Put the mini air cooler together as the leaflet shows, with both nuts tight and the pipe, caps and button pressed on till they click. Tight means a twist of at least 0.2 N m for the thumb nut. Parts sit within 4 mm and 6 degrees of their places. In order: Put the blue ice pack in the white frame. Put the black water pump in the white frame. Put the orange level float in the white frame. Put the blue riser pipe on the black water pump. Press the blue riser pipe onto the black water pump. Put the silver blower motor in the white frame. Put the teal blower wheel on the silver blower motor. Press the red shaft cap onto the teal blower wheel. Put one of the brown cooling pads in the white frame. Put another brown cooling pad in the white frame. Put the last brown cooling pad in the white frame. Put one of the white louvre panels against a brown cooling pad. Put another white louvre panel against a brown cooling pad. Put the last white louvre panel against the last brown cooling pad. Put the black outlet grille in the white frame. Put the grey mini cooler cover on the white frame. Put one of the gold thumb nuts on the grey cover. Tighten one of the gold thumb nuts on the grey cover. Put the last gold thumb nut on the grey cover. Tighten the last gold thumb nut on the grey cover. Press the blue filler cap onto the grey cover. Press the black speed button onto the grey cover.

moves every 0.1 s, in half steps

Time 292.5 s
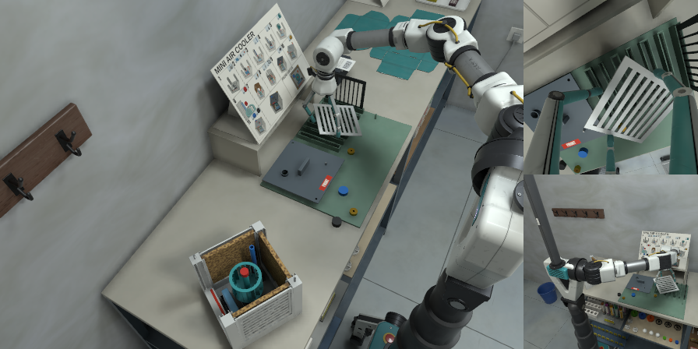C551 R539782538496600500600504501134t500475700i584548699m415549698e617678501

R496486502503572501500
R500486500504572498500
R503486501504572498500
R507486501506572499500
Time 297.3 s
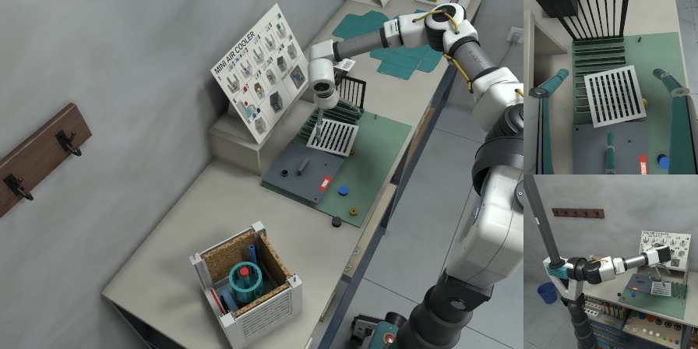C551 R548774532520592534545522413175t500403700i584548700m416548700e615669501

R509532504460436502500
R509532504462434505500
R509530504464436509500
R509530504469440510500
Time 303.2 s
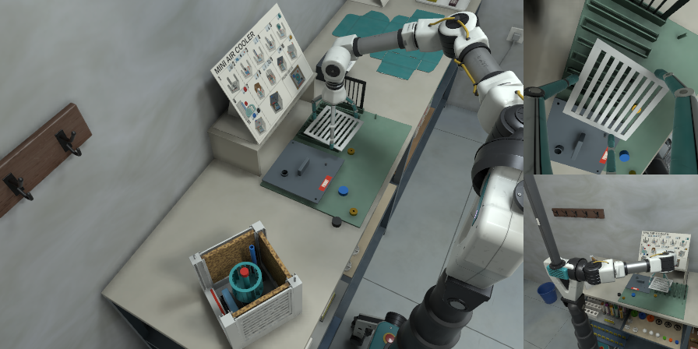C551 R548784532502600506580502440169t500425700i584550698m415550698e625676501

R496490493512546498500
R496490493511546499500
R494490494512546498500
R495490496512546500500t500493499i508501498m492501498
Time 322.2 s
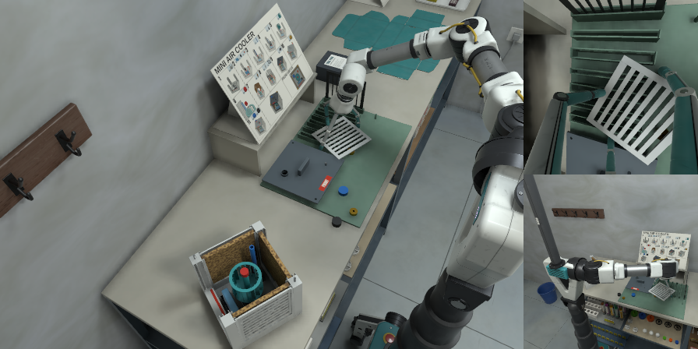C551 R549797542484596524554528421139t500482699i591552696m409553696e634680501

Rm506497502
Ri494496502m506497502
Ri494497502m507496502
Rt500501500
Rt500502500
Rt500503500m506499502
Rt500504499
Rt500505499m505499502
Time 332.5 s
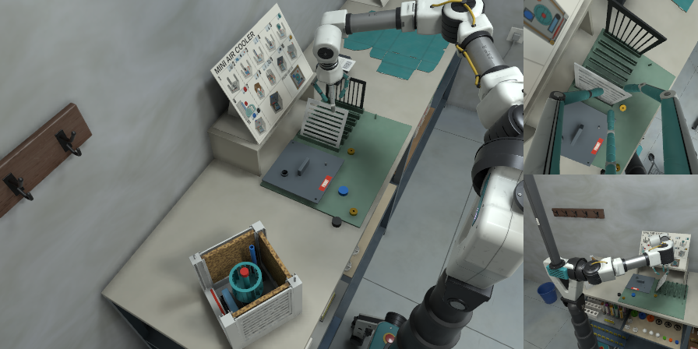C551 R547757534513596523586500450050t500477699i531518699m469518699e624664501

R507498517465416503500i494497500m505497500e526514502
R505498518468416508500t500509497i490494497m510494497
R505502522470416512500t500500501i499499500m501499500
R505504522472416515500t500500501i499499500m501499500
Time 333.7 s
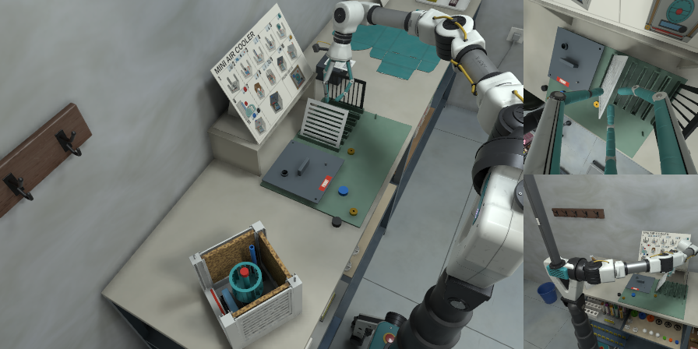C551 R547762545483594471556533576033t500477700i520511700m480512700e622678501

R502500504495480512500
R501498497498490505500
hold
hold
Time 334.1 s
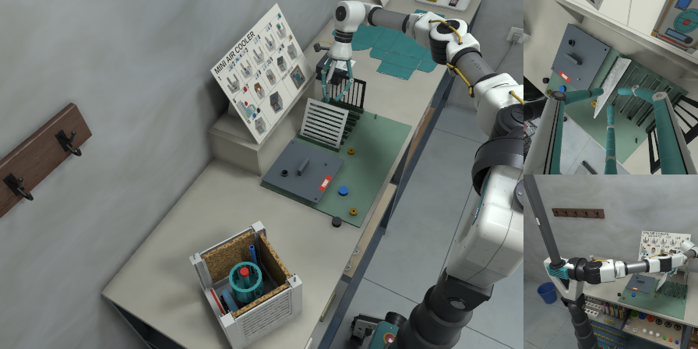C551 R547762545481593467547538580033t500477700i520511700m480512700e619680501

hold
R499506494t500503500i497499500m502498500
R496514493498500501500t500505500i495498500m504497500
R494522489t500505500i495498500m504497500
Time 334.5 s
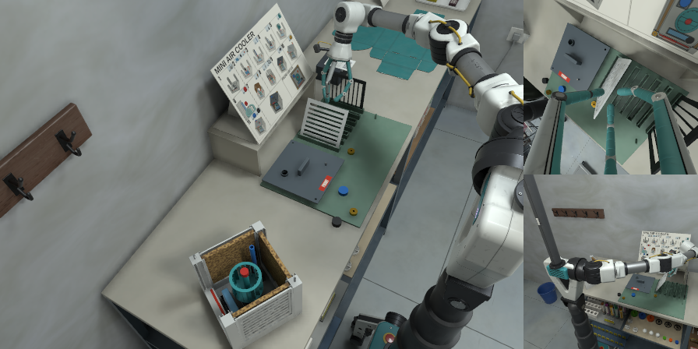C551 R547763545481592467547538580027t500480700i517510700m482510700e619681501

R495522487t500501500i498499500m502499500
R494520485t500506498i492495497m508496497
R497518486t500502500i499499500m502499500
R499512489t500505499i494496498m506497498
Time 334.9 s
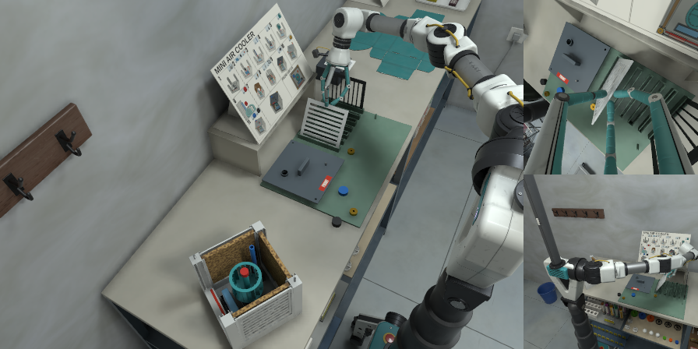C551 R545768544481592466546539580014t500486698i511507698m489506698e618683501

R500506491t500498501i503501501m497502501
hold
Rm497502502
Ri501501501
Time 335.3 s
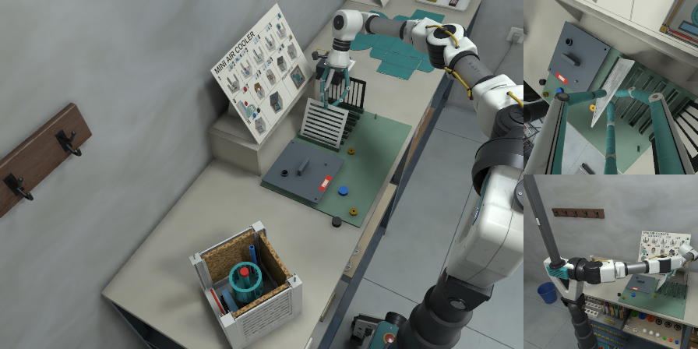C551 R545769543481592466546539580019t500484699i514508699m486508700e618684500

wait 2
Rt500505501i494497500m506496500
hold
Rt500506500i495497500
Rt500506499
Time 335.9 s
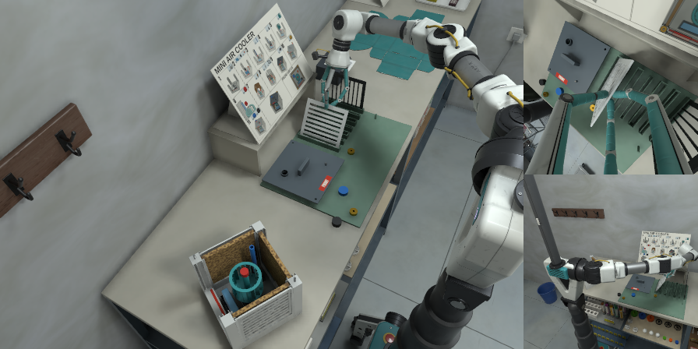C551 R545769543481592466546539580007t500489700i508505700m492505700e618684501

Rt500505499
Rt500508498m502499499
Rt500508498i498497499m502497499
Rt500509498i498495498m503496498
Ri497494498m503494498
Rt500508497i497492497m504493497
Ri497491497m504491497
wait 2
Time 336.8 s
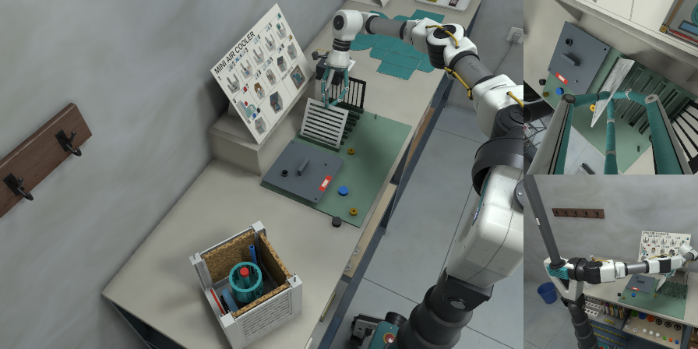C551 R545769543481592466546539580004t500492700i508504699m492504699e618684501

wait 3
R502496495
hold
hold
R492486477505500497500
R481478458512500493500
R470474437525500486500e526452506
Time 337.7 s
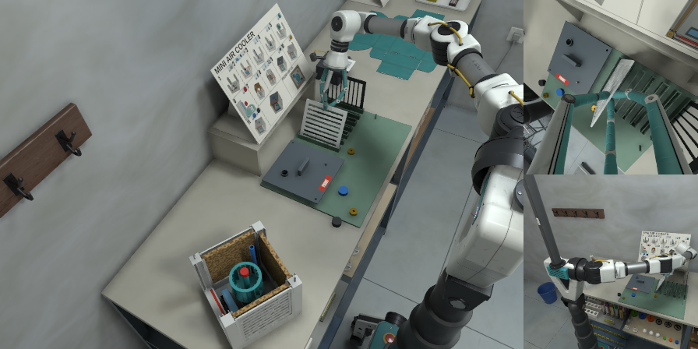C551 R543767540483594470547534581004t500492700i508504699m492504699e620682501

R465476428534500479500e514450504
R462482427538500477500e495450503
R466490434536500478500e485466502
R476494452528500485500
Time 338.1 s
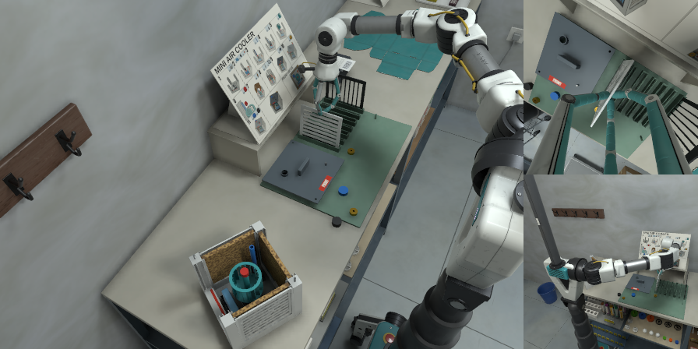C551 R538765530495599491550510586004t500492700i508504699m493504699e622673501

R485498469519500489500
R496498484
R500494491
R504480498
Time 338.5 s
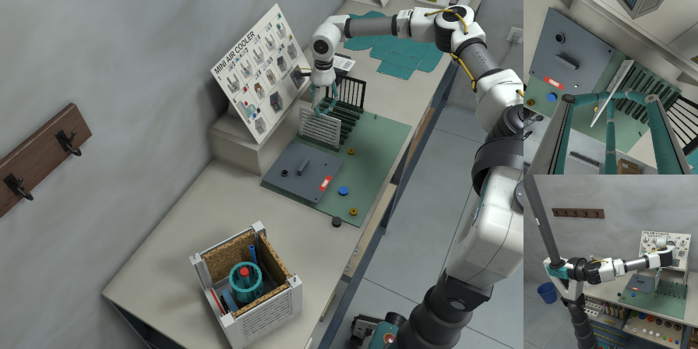C551 R537765528499600497551503586004t500492700i508504699m493504699e620671501

R502468499
R502458499
R502456499
R504462498
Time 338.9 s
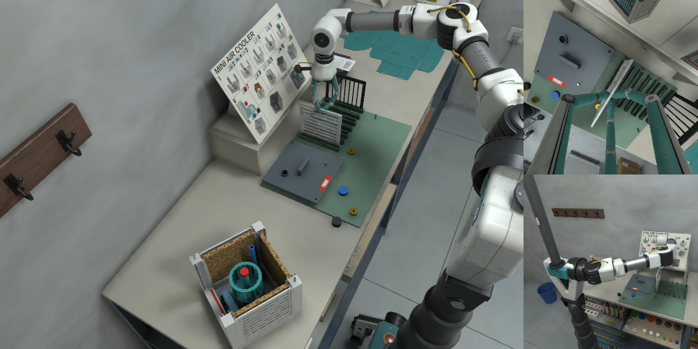C551 R537759529498600497551503586004t500492700i508504699m493504699e621669501

R501470497
R500482496
R500490496
hold
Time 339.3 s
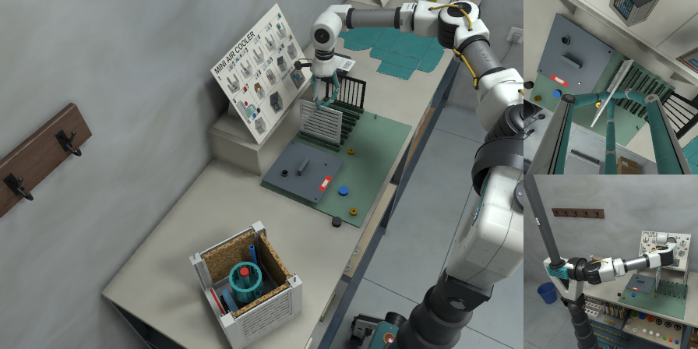C551 R537756529498600497550503586004t500492700i508504699m493504699e622668501

hold
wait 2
R501496497
hold
hold
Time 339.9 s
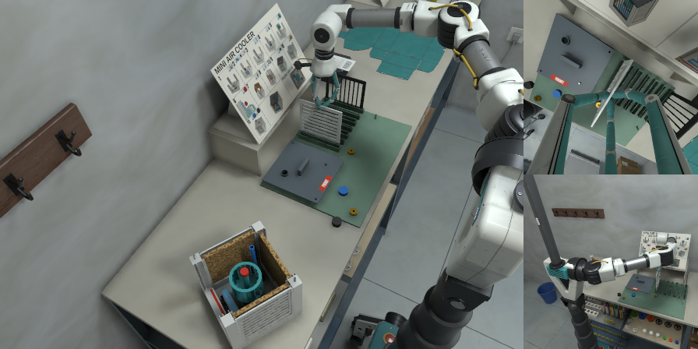C551 R537756529498600497550503586004t500492700i508504699m493504699e622668501

R501484497
R501470497
R500448496
R500432496
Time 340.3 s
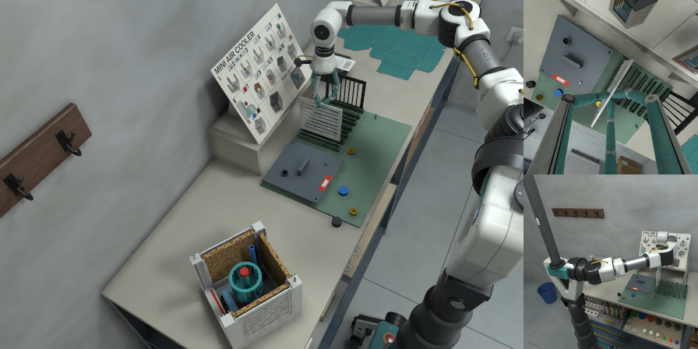C551 R537752529498600497550503586004t500492700i508504699m493504699e622667501

R502414495
R502404495
R499398487502496499500e500464496
R495398478502490499500e493462495
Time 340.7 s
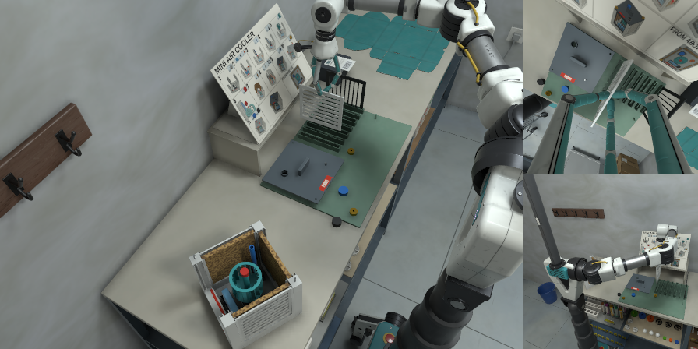C551 R537737528498600497550503586004t500492700i508504699m493504699e623662501

R489406460502480499500e494464494
R484416442502472499500
R482432426502464499500
R478448414502456499500
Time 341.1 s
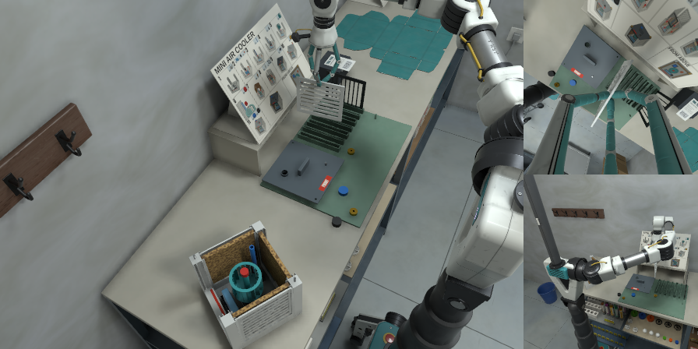C551 R535724522499600498540502592004t500492700i508504699m493504699e622656500

R475464404502452499500
R473474396502448499500
R468480385502442499500
R467480374504436498500e468482492
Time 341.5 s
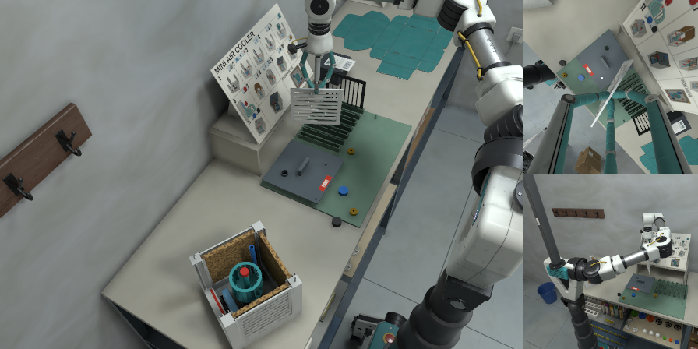C551 R530718506499600499512501599004t500492700i508504699m493504699e619653499

R465482366504432498500e460478490
R462480361504430498500
R462482361502428499500
R462482361501428497500
